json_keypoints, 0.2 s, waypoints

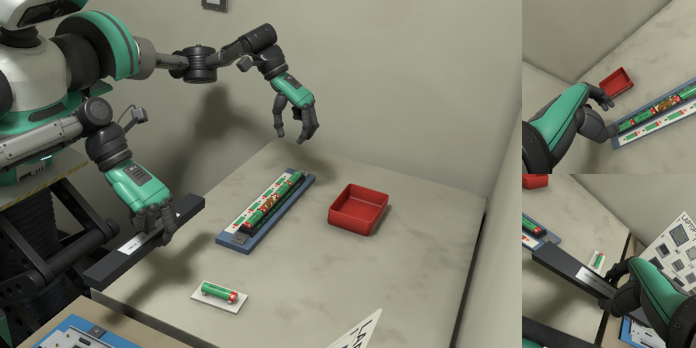R 444 -93 112, -1 0 -100, 100 1 -1, 30, tips 16 22 124, 23 67 126, 6 67 125, -10 43 55, -22 42 51. L 512 326 159, -1 0 -100, -100 -3 1, 33, tips 15 -23 124, 24 -71 126, 7 -71 125, -10 -40 66, -21 -39 60. Base. Camera 927 -680 651, -38 79 -48, 88 46 6
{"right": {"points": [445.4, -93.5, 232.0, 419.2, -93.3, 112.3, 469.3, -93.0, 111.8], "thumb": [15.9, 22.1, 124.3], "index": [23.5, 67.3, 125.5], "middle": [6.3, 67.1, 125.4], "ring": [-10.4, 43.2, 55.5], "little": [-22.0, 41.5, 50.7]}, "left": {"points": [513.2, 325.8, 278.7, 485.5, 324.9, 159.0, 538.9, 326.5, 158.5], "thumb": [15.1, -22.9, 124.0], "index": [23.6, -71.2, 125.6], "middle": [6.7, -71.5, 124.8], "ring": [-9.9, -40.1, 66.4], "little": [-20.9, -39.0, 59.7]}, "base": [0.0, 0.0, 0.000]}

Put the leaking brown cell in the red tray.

{"right": {"points": [445.3, -93.6, 232.2, 426.7, -93.3, 112.3, 461.6, -93.1, 112.0], "thumb": [18.6, 51.7, 114.8], "index": [21.6, 51.6, 120.8], "middle": [5.7, 53.0, 120.2], "ring": [-10.6, 43.5, 55.3], "little": [-21.5, 41.5, 50.7]}, "left": {"points": [516.6, 283.8, 249.3, 489.7, 283.0, 129.3, 543.1, 284.7, 129.2], "thumb": [15.2, -22.7, 124.0], "index": [23.4, -70.9, 124.9], "middle": [6.8, -71.6, 124.9], "ring": [-9.9, -40.2, 66.5], "little": [-20.6, -39.0, 59.7]}, "base": [-0.1, -0.1, 0.000]}
